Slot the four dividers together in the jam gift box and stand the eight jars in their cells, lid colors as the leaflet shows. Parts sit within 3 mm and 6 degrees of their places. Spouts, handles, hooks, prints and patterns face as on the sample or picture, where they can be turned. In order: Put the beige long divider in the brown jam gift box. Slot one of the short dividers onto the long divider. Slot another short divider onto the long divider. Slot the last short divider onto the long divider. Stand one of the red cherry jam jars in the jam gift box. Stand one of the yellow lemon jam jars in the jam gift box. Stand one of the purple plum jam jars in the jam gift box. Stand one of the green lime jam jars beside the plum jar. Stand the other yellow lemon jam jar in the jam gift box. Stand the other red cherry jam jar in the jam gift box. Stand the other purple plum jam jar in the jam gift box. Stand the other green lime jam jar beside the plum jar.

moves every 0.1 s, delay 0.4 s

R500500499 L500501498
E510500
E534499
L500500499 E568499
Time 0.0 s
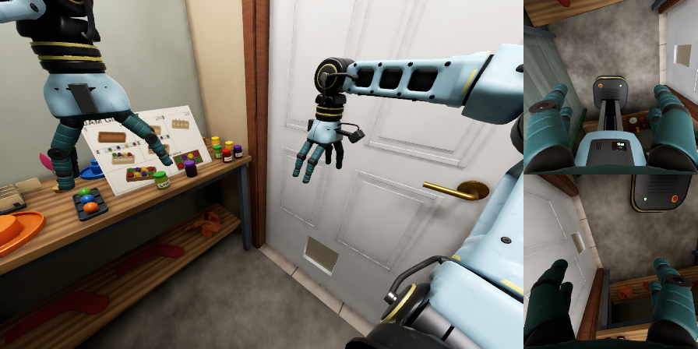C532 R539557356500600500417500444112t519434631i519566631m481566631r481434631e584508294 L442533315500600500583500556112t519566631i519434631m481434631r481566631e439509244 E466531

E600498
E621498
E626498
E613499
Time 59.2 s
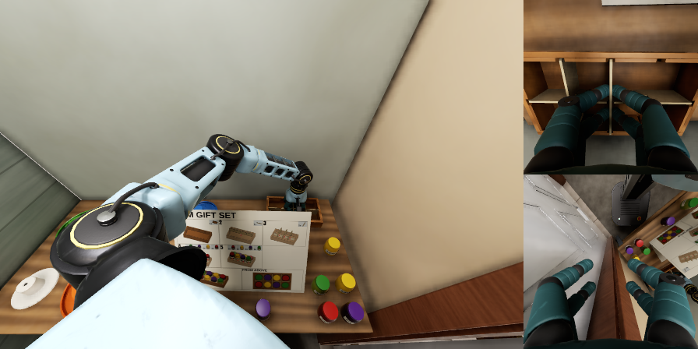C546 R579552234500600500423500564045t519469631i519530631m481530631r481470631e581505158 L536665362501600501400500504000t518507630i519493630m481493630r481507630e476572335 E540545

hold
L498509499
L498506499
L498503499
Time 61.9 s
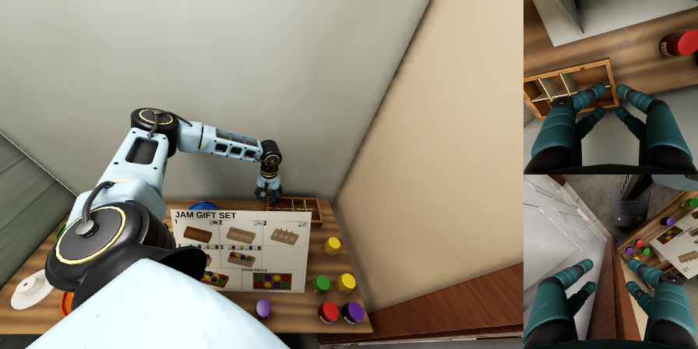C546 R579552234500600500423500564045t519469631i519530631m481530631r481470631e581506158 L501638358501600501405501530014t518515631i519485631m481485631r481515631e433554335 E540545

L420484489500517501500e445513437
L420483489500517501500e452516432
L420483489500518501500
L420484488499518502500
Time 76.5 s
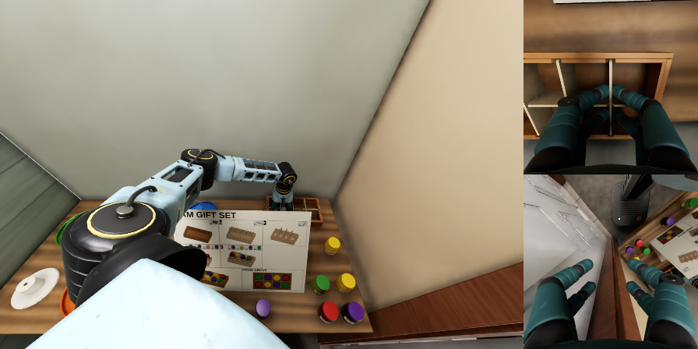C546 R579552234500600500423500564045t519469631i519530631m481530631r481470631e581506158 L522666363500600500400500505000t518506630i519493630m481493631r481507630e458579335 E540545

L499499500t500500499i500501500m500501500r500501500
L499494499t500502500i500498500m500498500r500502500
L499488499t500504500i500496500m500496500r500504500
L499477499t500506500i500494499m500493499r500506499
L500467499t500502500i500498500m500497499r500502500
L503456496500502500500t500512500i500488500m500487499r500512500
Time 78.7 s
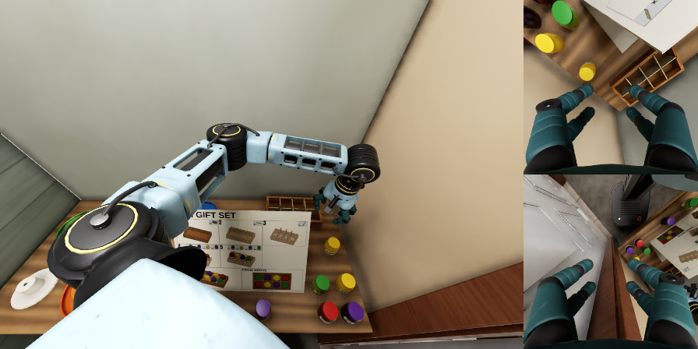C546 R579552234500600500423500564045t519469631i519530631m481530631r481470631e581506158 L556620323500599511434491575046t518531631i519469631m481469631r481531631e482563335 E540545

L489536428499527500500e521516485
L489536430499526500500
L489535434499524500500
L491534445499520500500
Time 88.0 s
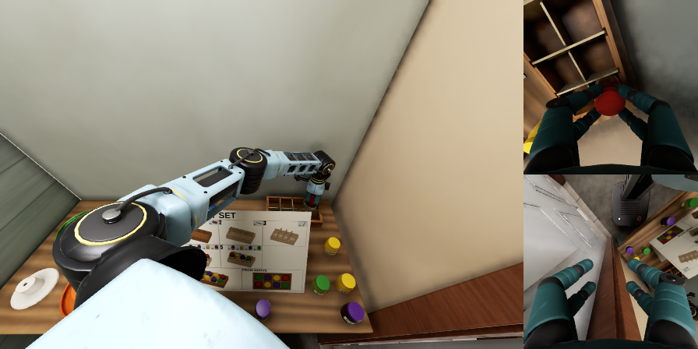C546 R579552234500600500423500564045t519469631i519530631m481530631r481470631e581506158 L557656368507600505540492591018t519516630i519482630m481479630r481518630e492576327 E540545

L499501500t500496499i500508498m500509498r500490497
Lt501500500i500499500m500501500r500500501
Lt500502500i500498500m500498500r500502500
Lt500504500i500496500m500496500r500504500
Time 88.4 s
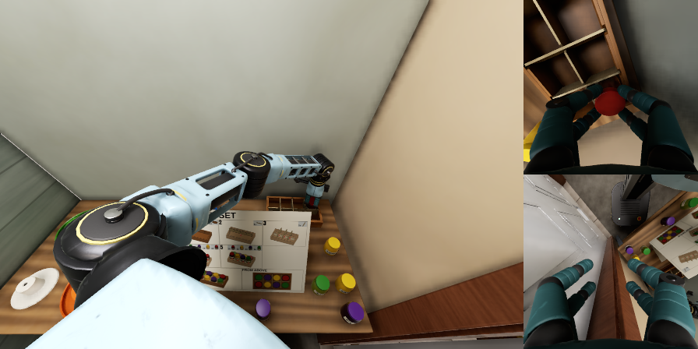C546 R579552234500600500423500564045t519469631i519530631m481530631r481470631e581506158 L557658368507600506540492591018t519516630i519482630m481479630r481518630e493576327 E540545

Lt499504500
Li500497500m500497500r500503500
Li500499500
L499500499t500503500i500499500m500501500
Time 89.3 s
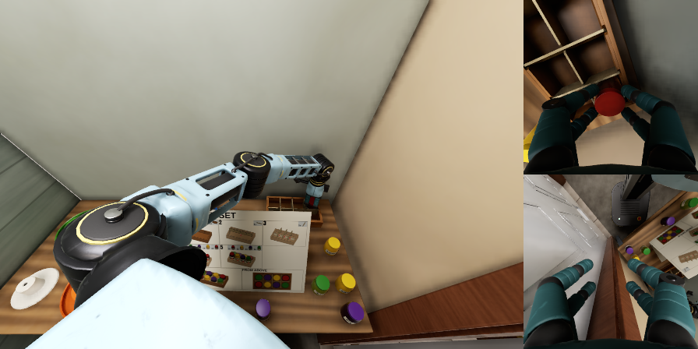C546 R579552234500600500423500564045t519469631i519530631m481530631r481470631e581506158 L557658368507600506540492591029t518522630i519477631m481474631r481524631e492576327 E540545

L501474494500498500500
L504471481499494501500t500506500i500494500m500494500r500507500
L508474461498489502500
L512481442497484502500
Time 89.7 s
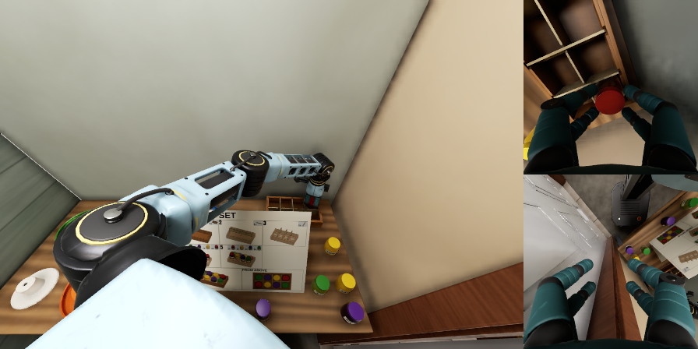C546 R579552234500600500423500564045t519469631i519530631m481530631r481470631e581506158 L557656368507600506540492591033t518525630i519475631m481475631r481524631e491575328 E540545

L515489429497480503500m500497500
L517495423496479503500
L517499421496478503500
L516503427496480503500
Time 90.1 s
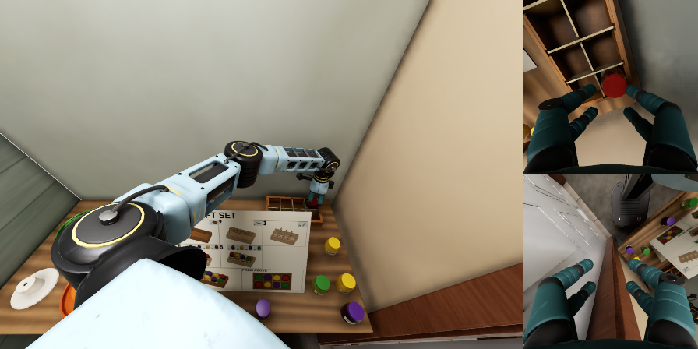C546 R579552234500600500423500564045t519469631i519530631m481530631r481470631e581506158 L559647360506600506533493594043t518530630i519471631m481471631r481530631e487570332 E540545

L513509437497483502500
L509513453497487502500
L505516470498492501500
L502515485
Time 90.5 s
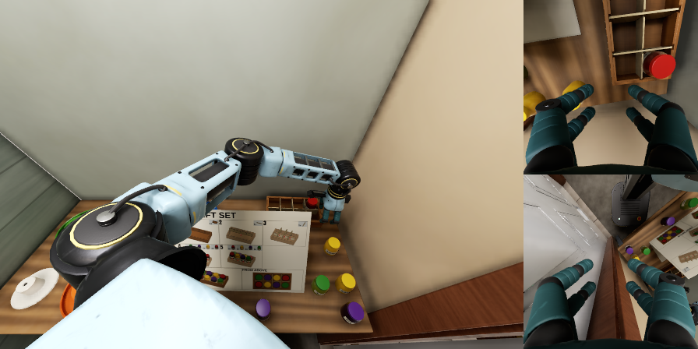C546 R579552234500600500423500564045t519469631i519530631m481530631r481470631e581506158 L565645336502600503510497599045t518531630i519469631m481469631r481531631e491570330 E540545

L501511494499498500500
L500507498
hold
hold
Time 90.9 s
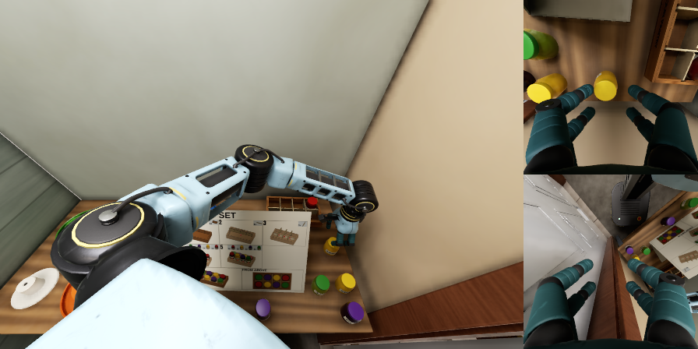C546 R579552234500600500423500564045t519469631i519530631m481530631r481470631e581506158 L568649322499600501496499600045t518531630i519469631m481469631r481531631e495573326 E540545

hold
hold
hold
L500507500
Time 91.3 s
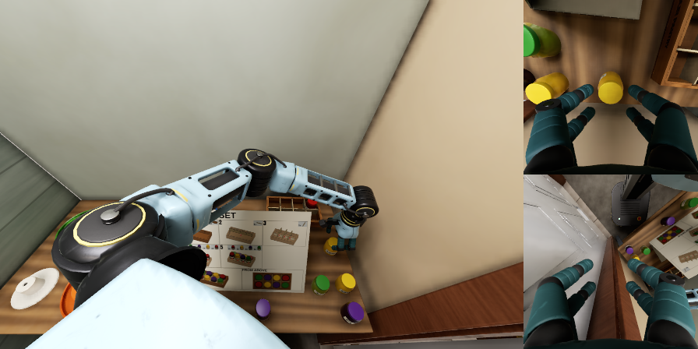C546 R579552234500600500423500564045t519469631i519530631m481530631r481470631e581506158 L568651321499600500495500600045t518531630i519469631m481469631r481531631e496574326 E540545

L500513500500499499500t500496500i500504500m500505500r500495500
L500517500
L500518500i500504500r500495500
L500517499t500496500i500504500m500505500r500495500
L499515500t500496500i500504500m500505500r500495500
L499511499i500504500m500505500r500495500
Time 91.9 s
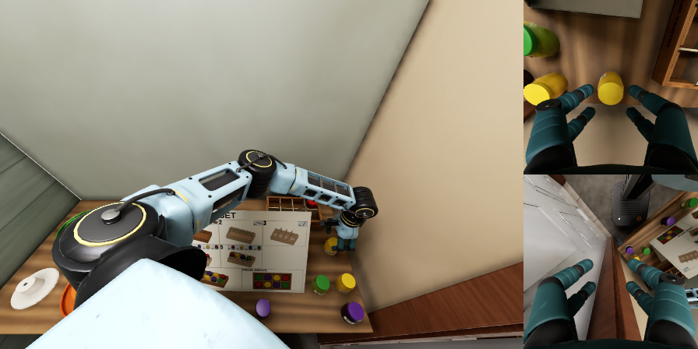C546 R579552234500600500423500564045t519469631i519530631m481530631r481470631e581506158 L568654321500600500494500600042t518529630i519471631m481471631r481530631e496575325 E540545

Lt500496500i500504500m500505500r500495500
Li500504500m500505500r500495500
L499501500t500496500i500504500m500505500r500495500
Lt500499501i500504501m500499500r500501500
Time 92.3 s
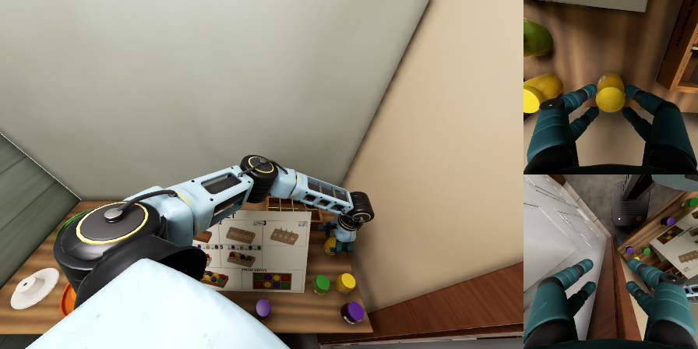C546 R579552234500600500423500564045t519469631i519530631m481530631r481470631e581506158 L569659321500600500494500600033t518524630i519475631m481476631r481524631e497578323 E540545

Lt500501500i500501500m500501499r500498499
Lt500496499i500507498m500509497r500491497
Lt500492497i500513495m500516495r500484495
Lt500491497r500485495
Li500512496
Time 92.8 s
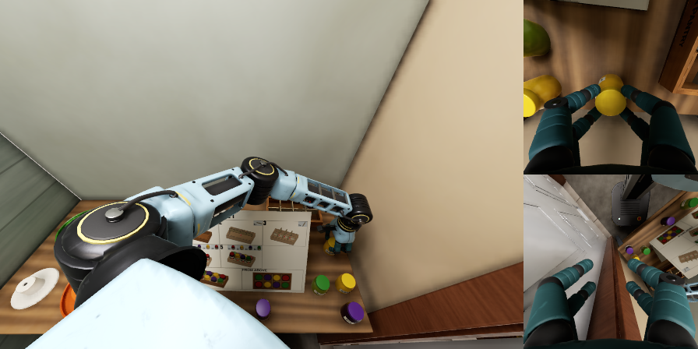C546 R579552234500600500423500564045t519469631i519530631m481530631r481470631e581506158 L569660321500600500494500600026t518521631i519479631m481479631r481521631e497578323 E540545

L499494500i500512496r500486495
L500483499i500513496m500514495r500485495
L500468499t500492498
L499455499i500514495
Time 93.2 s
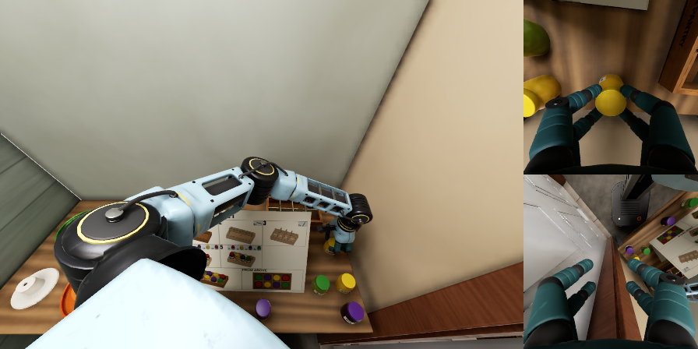C546 R579552234500600500423500564045t519469631i519530631m481530631r481470631e581506158 L569660321500600500494500600023t518520630i519481630m481482631r481519631e497578323 E540545

L497445502t500491497m500516494r500484494
L495442506t500490497i500517494m500518493r500482493e491470515
L489448518500501500500i500517493r500481492e486472516
L481459534500502500500m500518493e477476518
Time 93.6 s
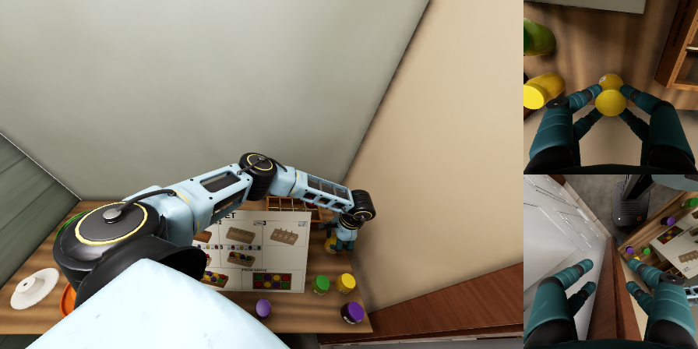C546 R579552234500600500423500564045t519469631i519530631m481530631r481470631e581506158 L569651321500600500494500600022t519519630i519481630m481482631r481519631e495574326 E540545

L473473549500503500500
L468486559500504501500
L465494564500504501500
L464498566500504500500
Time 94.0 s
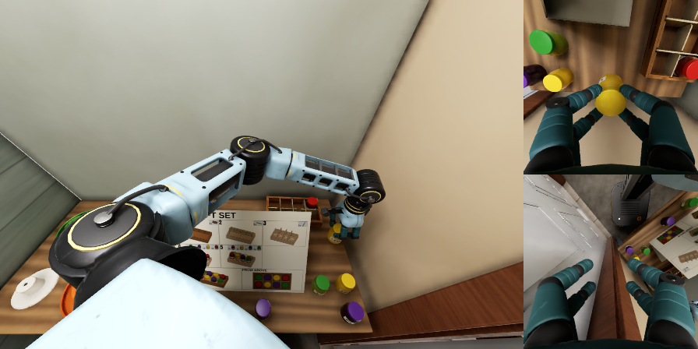C546 R579552234500600500423500564045t519469631i519530631m481530631r481470631e581506158 L566634326501600500495500600021t519519630i519481630m481482631r481518631e490565331 E540545

L465501565500504500500
L466503562501504500500
L471508553501504500500
L477515541
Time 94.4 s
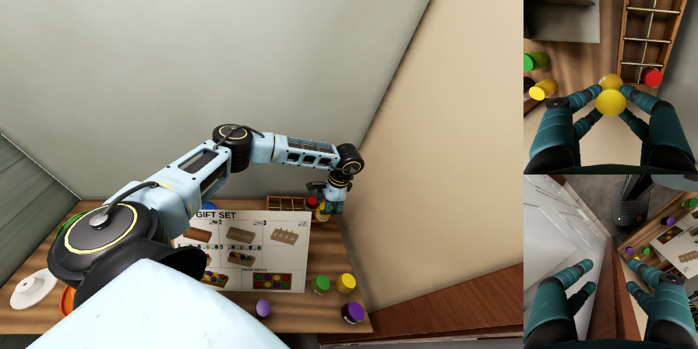C546 R579551234500600500423500564045t519469631i519530631m481530631r481470631e581506158 L555630346500600500499500600021t519519630i519481630m481482631r481518631e480562336 E540545

L484519527
L491519515501501501500
L496514506
L498509501
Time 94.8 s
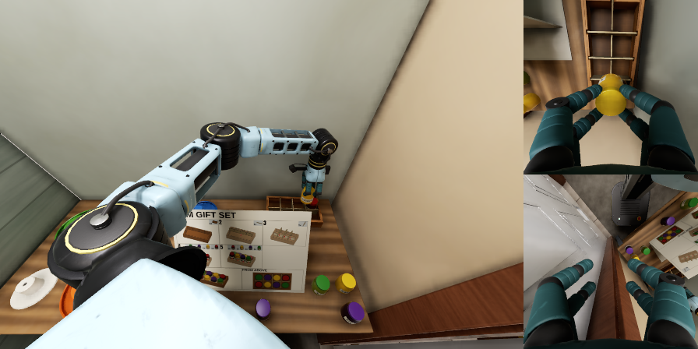C546 R579551234500600500423500564045t519469631i519530631m481530631r481470631e581506158 L546632364501600500504500600021t519519630i519481630m481482631r481518631e475563337 E540545

L499505499
hold
hold
hold
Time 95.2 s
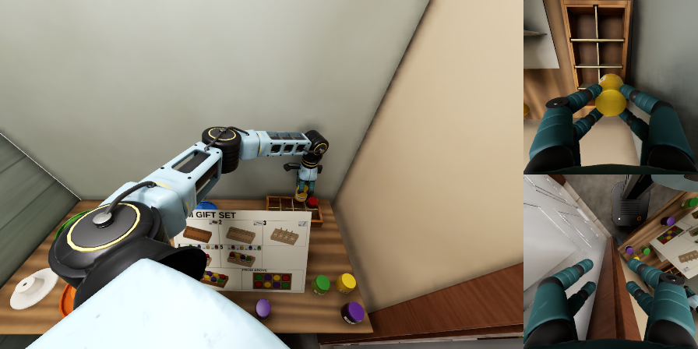C546 R579552234500600500423500564045t519469631i519530631m481530631r481470631e581506158 L543638368500600500505500600021t519519630i519481630m481482631r481518631e476565337 E540545

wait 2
L499507499500500499500
L499514499
L498520499
L499522499500500499500
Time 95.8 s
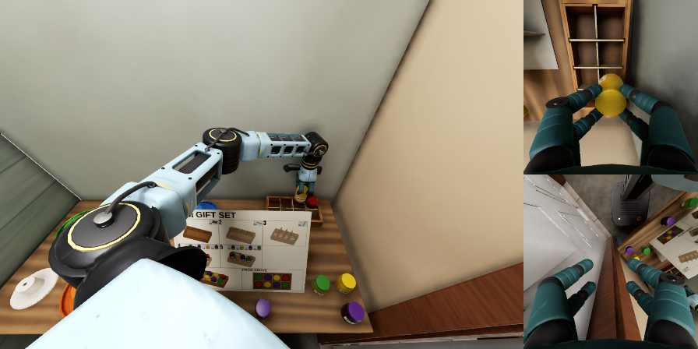C546 R579552234500600500423500564045t519469631i519530631m481530631r481470631e581506158 L543638368500600500505500600021t519519630i519481630m481482631r481518631e476566336 E540545

L499521499
L499519499
L499518499
L499519499
